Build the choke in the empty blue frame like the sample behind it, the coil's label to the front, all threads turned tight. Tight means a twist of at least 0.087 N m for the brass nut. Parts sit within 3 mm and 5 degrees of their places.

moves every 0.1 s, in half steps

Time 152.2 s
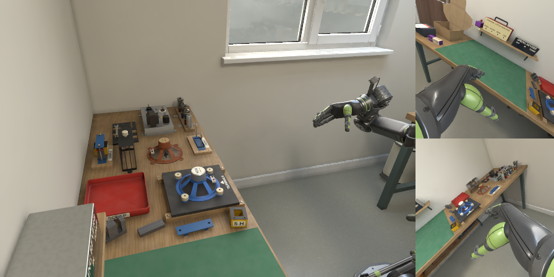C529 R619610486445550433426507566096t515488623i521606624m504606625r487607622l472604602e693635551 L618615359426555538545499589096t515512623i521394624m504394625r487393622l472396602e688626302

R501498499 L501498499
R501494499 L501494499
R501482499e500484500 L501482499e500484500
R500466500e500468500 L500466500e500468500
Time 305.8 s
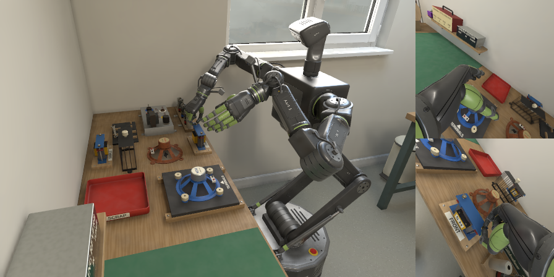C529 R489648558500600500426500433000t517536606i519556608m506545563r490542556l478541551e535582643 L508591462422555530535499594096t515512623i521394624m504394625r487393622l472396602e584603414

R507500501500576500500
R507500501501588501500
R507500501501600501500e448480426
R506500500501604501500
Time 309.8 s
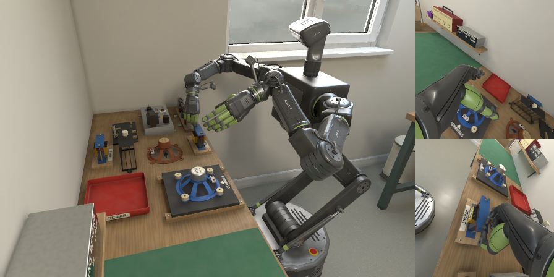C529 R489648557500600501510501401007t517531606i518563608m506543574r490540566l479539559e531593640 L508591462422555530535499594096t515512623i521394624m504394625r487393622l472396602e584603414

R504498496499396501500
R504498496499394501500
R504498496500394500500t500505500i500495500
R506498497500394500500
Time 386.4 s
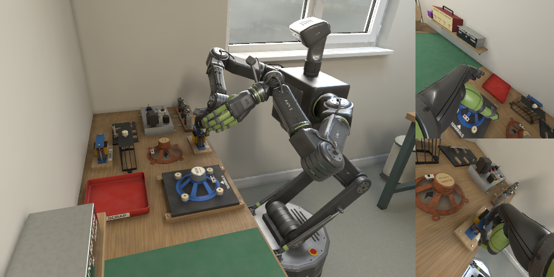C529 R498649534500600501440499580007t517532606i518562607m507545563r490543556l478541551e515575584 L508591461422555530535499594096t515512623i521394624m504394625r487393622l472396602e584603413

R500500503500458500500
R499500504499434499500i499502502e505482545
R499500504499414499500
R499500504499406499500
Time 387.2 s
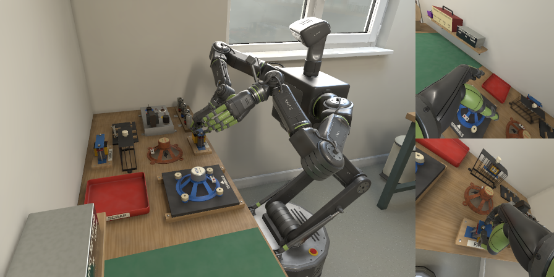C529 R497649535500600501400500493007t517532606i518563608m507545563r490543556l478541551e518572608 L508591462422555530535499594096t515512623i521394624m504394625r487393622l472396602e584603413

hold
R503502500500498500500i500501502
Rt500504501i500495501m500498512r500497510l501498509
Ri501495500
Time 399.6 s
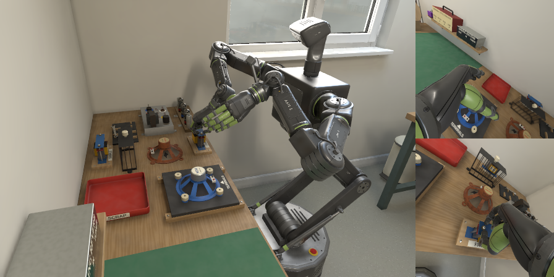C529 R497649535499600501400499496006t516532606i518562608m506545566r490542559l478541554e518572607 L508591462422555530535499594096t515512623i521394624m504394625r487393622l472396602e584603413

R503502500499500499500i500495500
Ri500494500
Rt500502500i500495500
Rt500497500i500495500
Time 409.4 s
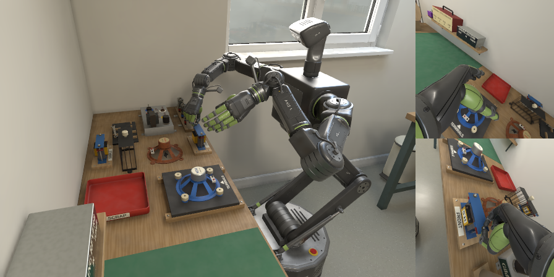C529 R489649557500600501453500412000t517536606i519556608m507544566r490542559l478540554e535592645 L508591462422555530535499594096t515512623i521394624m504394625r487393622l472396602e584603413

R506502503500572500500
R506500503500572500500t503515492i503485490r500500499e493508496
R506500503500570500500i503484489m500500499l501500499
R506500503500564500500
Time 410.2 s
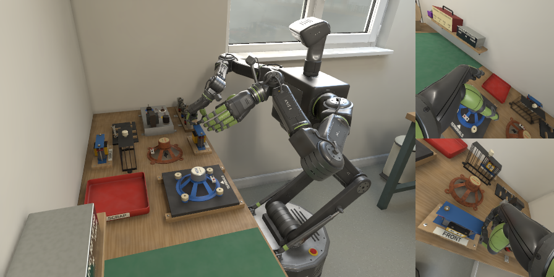C529 R490649558500600499402500482000t517536606i519556608m507544564r490543557l479541552e529592638 L508591462422555530535499594096t515512623i521394624m504394625r487393622l472396602e584603413

R506500500503536500500t504518489i504481486r500500499
R506500500501534499500
R506500500500532500500
R504500498500532500500
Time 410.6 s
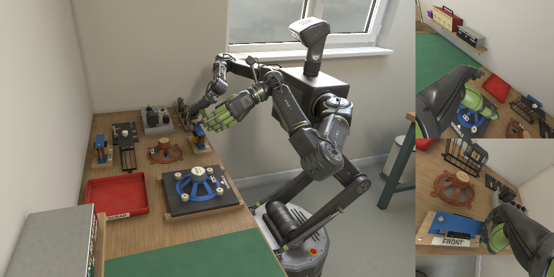C529 R490649558499600500400499507000t517536606i519556608m507544564r490543557l478541551e525591633 L508591462422555530535499594096t515512623i521394624m504394625r487393622l472396602e584603413

R504500498500532500500
R504500498500530500500e483492471
R504500498500528500500
R504500498501526499500e486490474
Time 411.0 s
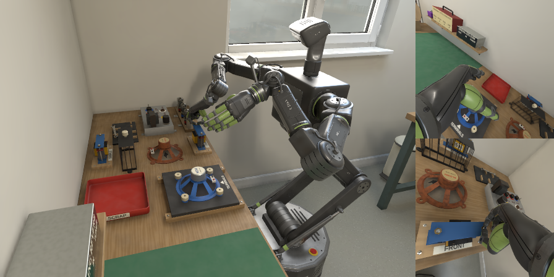C529 R490649558499600500404499529000t517536606i519556608m507544564r490543557l478541551e521590627 L508591462422555530535499594096t515512623i521394624m504394625r487393622l472396602e584603413

R504500498501520499500
R504500498500510500500
hold
hold
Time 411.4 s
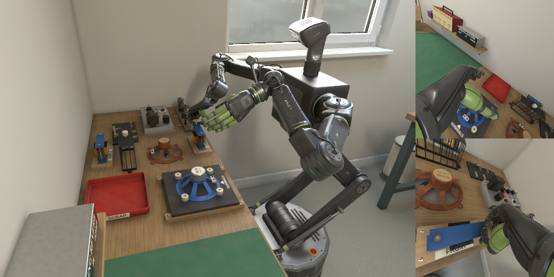C529 R490649558500600500407500538000t517536606i519556608m507544564r490543557l478541551e520589624 L508591462422555530535499594096t515512623i521394624m504394625r487393622l472396602e584603413

R504500498500510500500
R504500498500522500500
R504500498500526500500
R504500498501524499500
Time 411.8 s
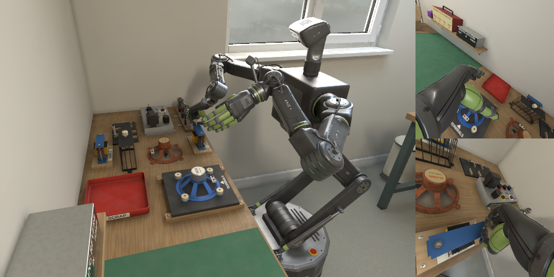C529 R490649558499600500413499549000t516536606i519557608m507544564r490543557l478541551e519590621 L508591462422555530535499594096t515512623i521394624m504394625r487393622l472396602e584603413

R504500498501522499500
R504500498500520500500e492488476
R504500498500512500500
R504500498500504500500
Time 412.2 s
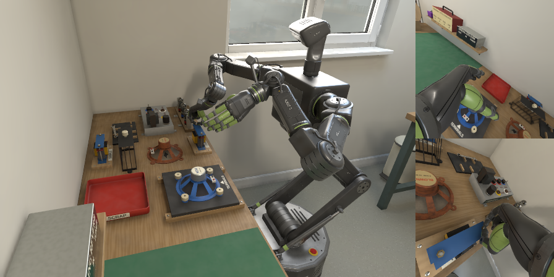C529 R490649558500600500420500560000t516536606i519557608m507544564r490543557l478541551e517588618 L508591462422555530535499594096t515512623i521394624m504394625r487393622l472396602e584603413

hold
hold
hold
hold
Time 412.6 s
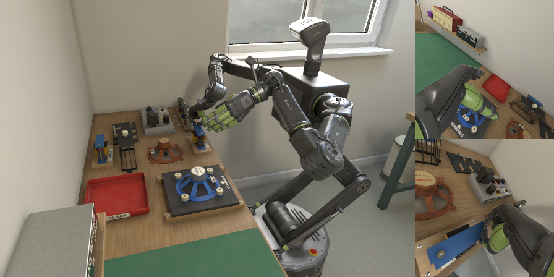C529 R491649558500600500420500560000t516536606i519557608m507544564r490543557l478541551e517588618 L508591462422555530535499594096t515512623i521394624m504394625r487393622l472396602e584603413

R503500497500510500500e496488486
R503500497500522500500e495474476
R503500497500526500500e494472473
R503500497500524500500e494478473
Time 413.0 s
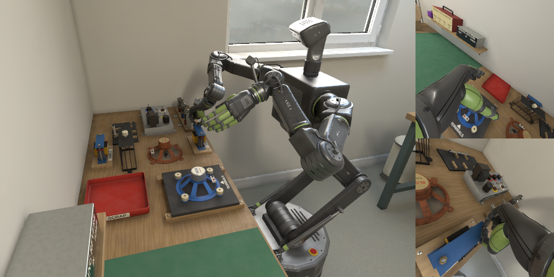C529 R491649558500600500428500570000t516536606i519557608m507544564r490543557l478541551e517584614 L508591462422555530535499594096t515512623i521394624m504394625r487393622l472396602e584603413

R503500497500522500500t506518488m500501499r500500499l500501500e496476475
R504500498500520500500e499472475
R504500498500512500500
hold
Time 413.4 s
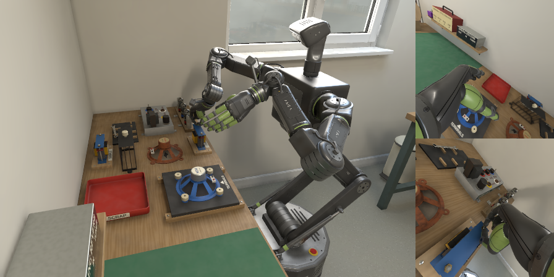C529 R491649558499600500438499578000t516536606i519557608m507545563r490543556l478542551e516579610 L508591462422555530535499594096t515512623i521394624m504394625r487393622l472396602e584603413

hold
hold
Rt504510495i502489493
Rt499500500i500499500
Rt499498500i499502500
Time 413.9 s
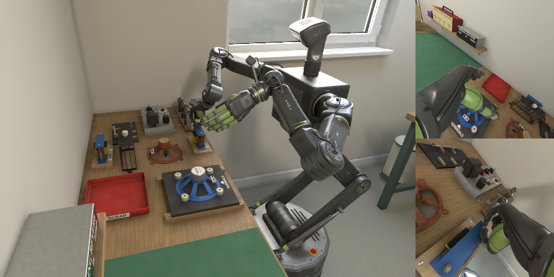C529 R491649558499600500439499579000t517536606i521557608m507545563r490543556l478542551e516579610 L508591462422555530535499594096t515512623i521394624m504394625r487393622l472396602e584603413

Rt499495500i498504500
Rt500494501i499505500
Rt500497500
hold
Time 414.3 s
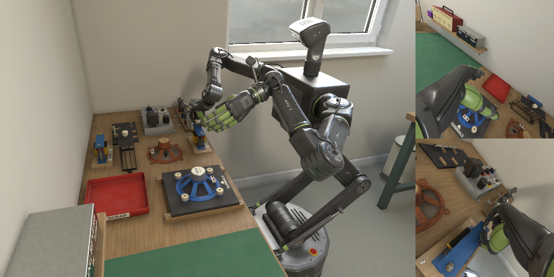C529 R491649557500600500438500579007t516531606i519561608m507545563r490543556l478542551e516579609 L508591461422555530535499594096t515512623i521394624m504394625r487393622l472396602e584603413

Ri499502500
hold
hold
Ri500501501
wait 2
R500498503500482500500
R500500503500458500500
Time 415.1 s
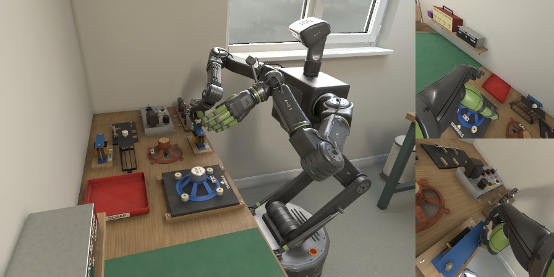C529 R491649557500600500434499575008t516531606i518562608m507545563r490543556l478542551e516579611 L508591461422555530535499594096t515512623i521394624m504394625r487393622l472396602e584603413

R499500504499434499500
R500500503499416499500e529496569
R500500503500408500500
R499500501500406500500
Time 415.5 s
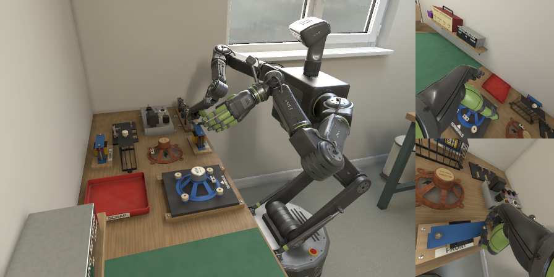C529 R490649558500600500404500527008t516531606i518563608m507545563r490543556l478542551e522579625 L508591462422555530535499594096t515512623i521394624m504394625r487393622l472396602e584603413

R499500499499406499500e548516581
R499500499499410499500i501500501
R500500500499428501500
R499500501499448501500
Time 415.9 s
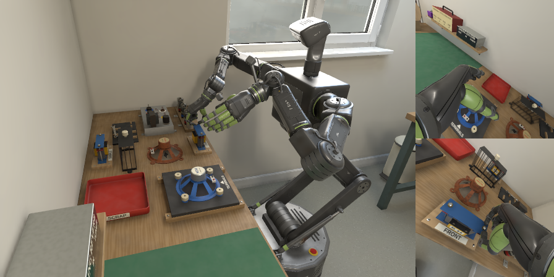C529 R490649558500600500407500464008t516531606i519562608m507545563r490543556l478542551e531583640 L508591462422555530535499594096t515512623i521394624m504394625r487393622l472396602e584603413

R500500500500472500500
R503500500500490500500
Ri499501501
Rt501504500i499495500m499498512r500497510l501497509
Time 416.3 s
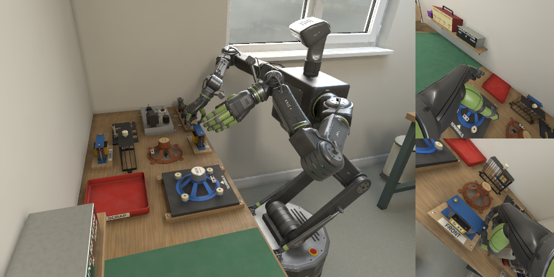C529 R489649558499600500412499452007t516531606i519562608m507545563r490543556l478542551e533583642 L508591462422555530535499594096t515512623i521394624m504394625r487393622l472396602e584603413

hold
R501500501i500495500
Rt501503500i501495500l500500502
Ri500499500
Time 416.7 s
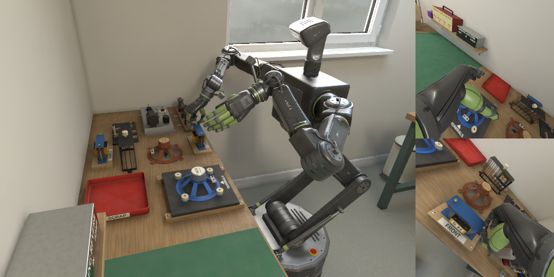C529 R489649558499600500412499452000t517535606i519557608m506543574r490540566l479539560e533584642 L508591462422555530535499594096t515512623i521394624m504394625r487393622l472396602e584603413

Rt501499500
Rt500501498i500496497m500500499r500501499l500500499
Rm500500498r500501498l500500498
Rt500503499i501495498m500500497
Ri501495498r500500498l501501498
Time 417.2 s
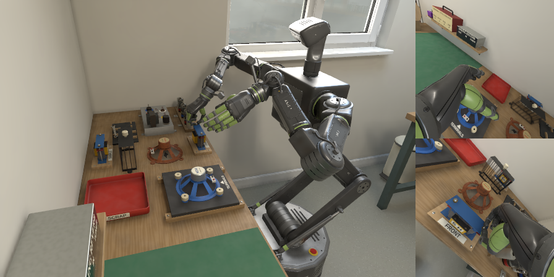C529 R489649558499600500412500452000t518536605i519556608m506543572r490541564l478539558e533583642 L508591462422555530535499594096t515512623i521394624m504394625r487393622l472396602e584603413

Rm500500498
hold
Rt501503498i501494497m500500499r500500499l500500499
Rt501504498i501493497m500500499
Rr500500499l500500499
Rt500505497i501492496m500500498
R504500501500502500500t501506497r500501499l500500499
R504500501500516500500t501507497i502491495r500501499e494490492
R504500501500530500500
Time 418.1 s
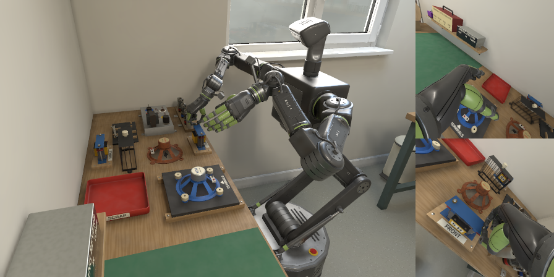C529 R489649558499600500410499456000t517536605i519556608m506543569r490541561l478540556e533583641 L508591462422555530535499594096t515512623i521394624m504394625r487393622l472396602e584603413

R504500501500536500500t501508496i502490494m500500499r500500499l500500499
R504500501500536500500
R504500501500536500500t502509495i502489493r500500499
R504500501501536499500
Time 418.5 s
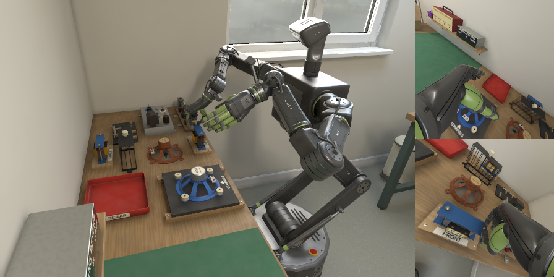C529 R490649558499600500402499481000t516536605i519556608m506543568r490541560l478540555e529582636 L508591462422555530535499594096t515512623i521394624m504394625r487393622l472396602e584603413

R504500501501534499500t503511495i502488493m500501499r500501499l501501499
R506500500500532500500t503511494i501487492
R506500500500528500500e485490472
R504500498500524500500t503513493i499486491m500500499r500500499l500500499
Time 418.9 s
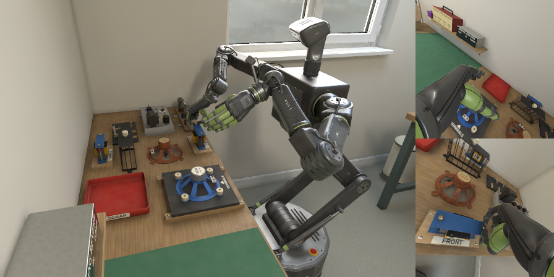C529 R490649558500600500400500502000t516536606i522556608m506544567r490542560l479541554e526580631 L508591462422555530535499594096t515512623i521394624m504394625r487393622l472396602e584603413

R504500498500516500500
Rt505514492i500485490m500500499
R504500501
Rt506515491i502484489m500500499r499500499
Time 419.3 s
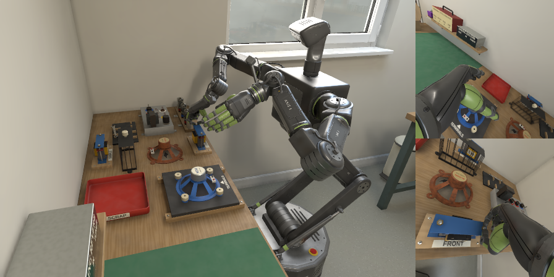C529 R490649558500600500401500511000t515536606i520557608m506544566r490542559l479541553e525580629 L508591462422555530535499594096t515512623i521394624m504394625r487393622l472396602e584603413

Rt505512494i501487492r500500499
Rt501504498i500495498
Rt500499500i501501500m500500501r500500501
Rt499496500i500503500
Rt499495500i500505500
Rt500497500
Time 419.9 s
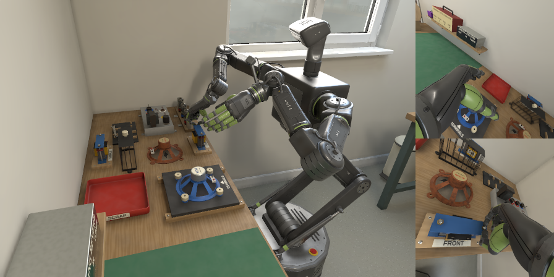C529 R490649558500600500401500511004t515533606i520559608m506544566r490542559l478541553e525580629 L508591462422555530535499594096t515512623i521394624m504394625r487393622l472396602e584603413

Rt500499500
Ri500502501
R500496500i500502501
R500488500
R503474500t500494500i499509500m500500502r500500501l500500502
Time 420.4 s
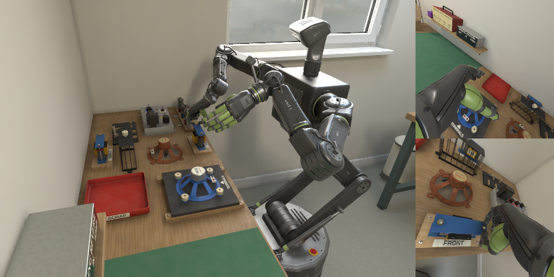C529 R490648558500600500401500511007t515532606i520562609m506544566r490542559l478541553e525579629 L508591462422555530535499594096t515512623i521394624m504394625r487393622l472396602e584603413

R510456504499500504500t500484504i497518501m500499505r500498503l501498503
R519440506498500511500t499481511i497524514m500500505r500499505l501498503
R532426510495500520500t500480516i497519515m500500505r500499505l501498503
R543420512493500526500m500500503r500500502l500500502e531472528
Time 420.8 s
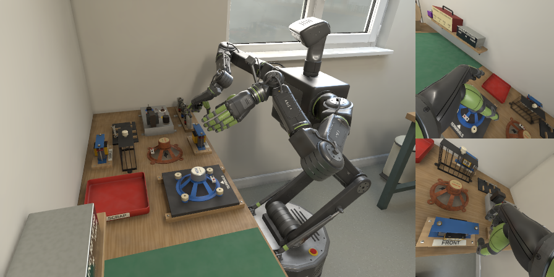C529 R494636559491600498401492511039t514512617i516587621m506544572r490540564l479538557e528576633 L508591462422555530535499594096t515512623i521394624m504394625r487393622l472396602e584603413

R546420512491500527500i499502503r500500502
R543428512493500526500m500500501l500500501
R530446508495500517500t500499501l500500501
R516466503498500509500l500500501
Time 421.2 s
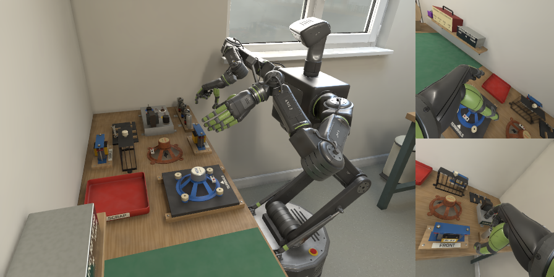C529 R501622561474596492404475512046t515505623i515590624m506544574r490540565l479538558e534571638 L508591462422555530535499594096t515512623i521394624m504394625r487393622l472396602e584603413

R504482501499500504500l500501501
hold
R503498500
hold
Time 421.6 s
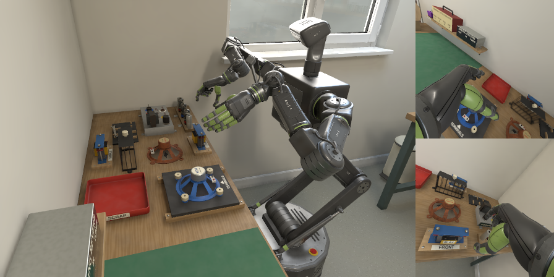C529 R502619561472596492405473512047t515504623i515589624m506544574r490540566l478539559e535571639 L508591462422555530535499594096t515512623i521394624m504394625r487393622l472396602e584603413

hold
hold
hold
hold
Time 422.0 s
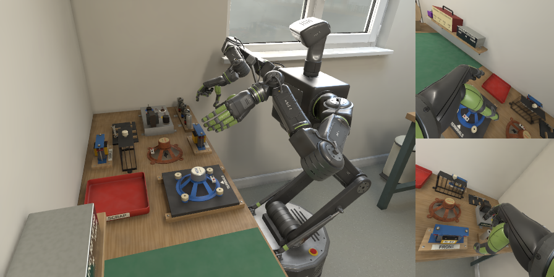C529 R502619561472596492404473512047t515504623i515589624m506544574r490540566l478539559e535571639 L508591462422555530535499594096t515512623i521394624m504394625r487393622l472396602e584603413

hold
hold
hold
hold
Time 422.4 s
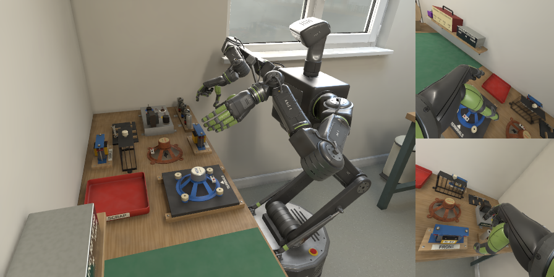C529 R502619561472596492404473512047t515504623i515589624m506544574r490540566l478539559e535571639 L508591462422555530535499594096t515512623i521394624m504394625r487393622l472396602e584603413

done
